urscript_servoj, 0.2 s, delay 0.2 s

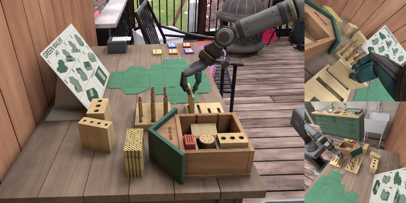R joints 2 20 -9 95 18 30 -22, 578 -55 951, 0 0 -100, 100 0 0, 2, tips 12 32 104, 18 47 105, 4 48 105. Torso joints 483. Base. Camera 706 812 1400, 1 -87 -49, -100 1 -3
servoj([0.0332, 0.3537, -0.1586, 1.6520, 0.3171, 0.5224, -0.3924])
rq_move(248)
set_thumb([0.012, 0.032, 0.104])
set_index([0.018, 0.047, 0.105])
set_middle([0.004, 0.048, 0.105])
set_torso([0.483])
set_base([0.000, 0.000, 0.0000])

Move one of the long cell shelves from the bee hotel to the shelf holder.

servoj([0.0390, 0.3591, -0.1500, 1.6558, 0.3250, 0.5120, -0.4068])
rq_move(255)
set_thumb([0.014, 0.045, 0.100])
set_index([0.017, 0.039, 0.102])
set_middle([0.004, 0.043, 0.103])
